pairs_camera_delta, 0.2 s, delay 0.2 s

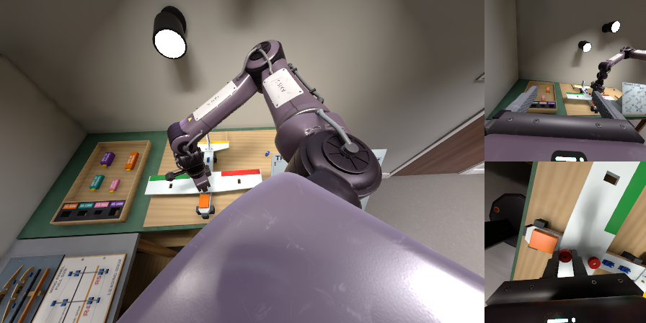R -163 104 678, 0 57 82, -49 -71 50, 23. L -554 311 175, 14 -77 62, 99 5 -16, 110. Base. Head -53 55. Camera 726, 0 -57 -82

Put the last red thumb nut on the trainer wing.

R: position x=+0 y=+2 z=+2 rotation rx=+0.0 ry=-0.3 rz=+0.2 grip=-13 | L: position x=+0 y=+0 z=+0 | base forward=+0 left=+0 turn_left=+0.0
